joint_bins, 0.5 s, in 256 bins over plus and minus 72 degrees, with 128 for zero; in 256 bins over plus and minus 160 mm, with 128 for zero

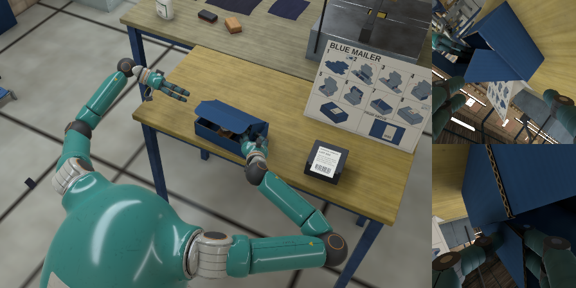R joints 80 74 -45 133 21 -50 -8, 595 -100 895, 83 47 -29, -41 88 25, 0, tips 0 -8 144, 12 7 146, -12 6 147. L joints 69 59 -1 86 -67 76 80, 617 201 922, 25 -90 -35, 69 42 -59, 92, tips 0 55 146, 12 -53 147, -12 -53 147. Torso joints 299. Base. Camera -284 -489 1976, 55 34 -77, 51 -86 -1

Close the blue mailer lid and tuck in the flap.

128 128 128 128 128 128 128 0 128 128 128 128 128 128 128 128 128 163 115 112 70 133 158 107 186 128 128 128 128 128 128 128 128 128 128 128 128 128
